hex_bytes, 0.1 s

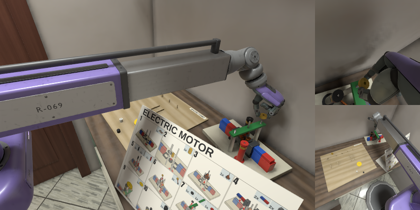R 378 424 537, 0 100 0, 92 0 -40, 4, tips 16 29 122, 16 62 122, 7 32 70, -8 29 64, -17 31 57. Base. Camera 584, -2 57 82, 100 3 0

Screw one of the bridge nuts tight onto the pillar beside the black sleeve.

80B7F6801800800800FFF800800800800800800800800800800800800800800800800800800
